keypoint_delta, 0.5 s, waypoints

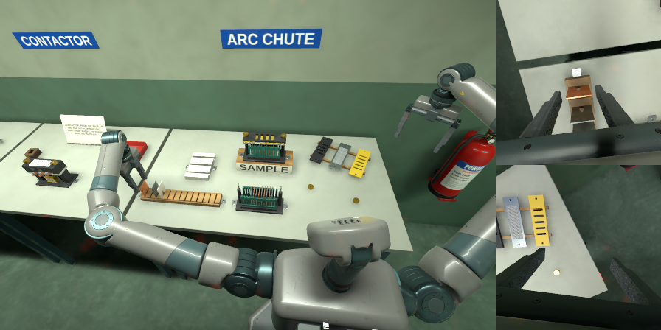R 611 646 696, 0 100 0, 73 0 -68, 128. L -535 828 685, 0 100 0, 13 0 99, 66. Base. Camera 923, -4 73 68, 100 6 0

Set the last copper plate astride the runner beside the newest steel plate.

L500507500496500477503500523 B500500500
